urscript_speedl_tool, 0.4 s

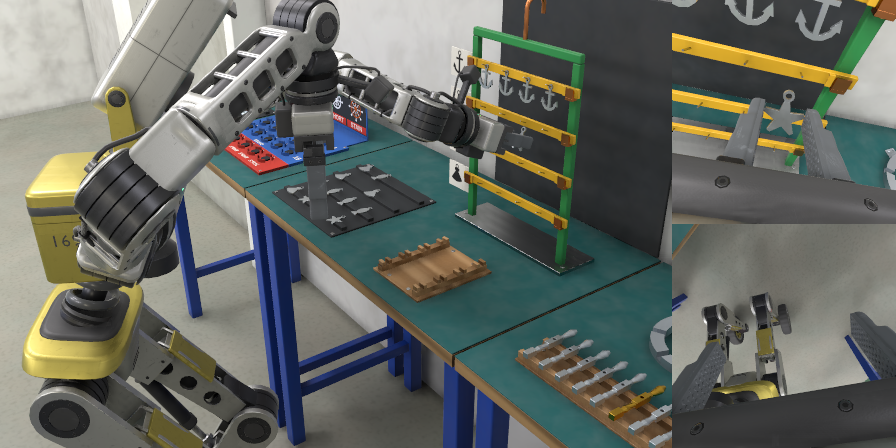R -45 411 889, 0 100 0, 4 0 -100, 110. L 284 494 1236, 79 38 47, 51 0 -86, 34. Base. Camera 1530, -2 46 89, 100 5 0

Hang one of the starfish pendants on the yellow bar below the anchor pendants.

speedl(in_tool([0.000, 0.000, 0.000, 0.00, 0.00, 0.00]), a=5) # right
rq_move(0) # right
speedl(in_tool([0.015, 0.022, 0.020, 0.00, 0.08, -0.01]), a=5) # left
rq_move(190) # left
set_base([0.000, 0.000, 0.000])
